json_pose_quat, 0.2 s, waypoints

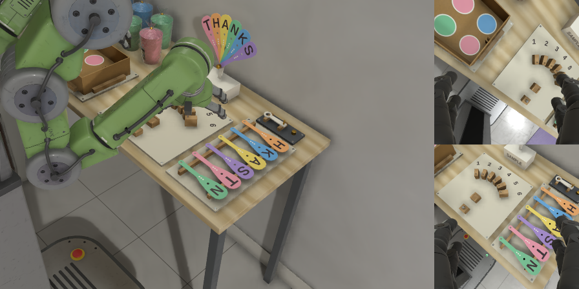R 335 -180 1000, 45 36 -82, 65 -76 2, 126, tips 18 -74 147, 18 74 147, -18 74 147, -18 -74 147. L 341 173 997, 28 -3 -96, 59 -78 20, 126, tips 18 74 147, 18 -74 147, -18 -74 147, -18 74 147. Base. Camera -284 -755 1671, 58 45 -68, 68 -73 9
{"right": {"position": [0.335, -0.180, 1.000], "rotation": [0.093, -0.893, -0.333, -0.288], "gripper": 0.126, "thumb": [0.018, -0.074, 0.147], "index": [0.018, 0.074, 0.147], "middle": [-0.018, 0.074, 0.147], "ring": [-0.018, -0.074, 0.147]}, "left": {"position": [0.341, 0.173, 0.997], "rotation": [0.061, 0.935, 0.326, 0.126], "gripper": 0.126, "thumb": [0.018, 0.074, 0.147], "index": [0.018, -0.074, 0.147], "middle": [-0.018, -0.074, 0.147], "ring": [-0.018, 0.074, 0.147]}, "base": [0.000, 0.000, 0.000]}

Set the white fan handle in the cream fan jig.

{"right": {"position": [0.332, -0.183, 1.000], "rotation": [0.094, -0.892, -0.333, -0.289]}, "left": {"position": [0.339, 0.170, 0.999], "rotation": [0.060, 0.935, 0.326, 0.128]}, "base": [0.007, 0.010, -0.006]}
